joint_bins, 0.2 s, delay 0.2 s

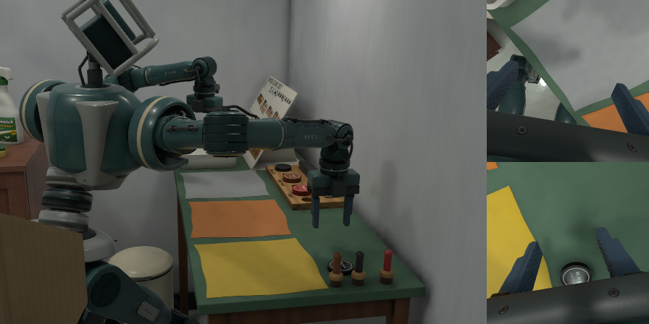R joints 65 124 -74 107 102 -80 -60, 195 -594 72, 1 0 -100, 71 -71 1, 65. L joints 98 6 -80 87 -82 102 -97, 414 -45 155, 0 0 -100, 0 -100 0, 110. Torso joints 257. Base. Camera -925 -1114 584, 79 54 -29, 57 -82 1

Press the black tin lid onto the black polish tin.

132 134 113 114 129 134 105 150 128 128 128 128 128 128 128 255 128 128 128 128
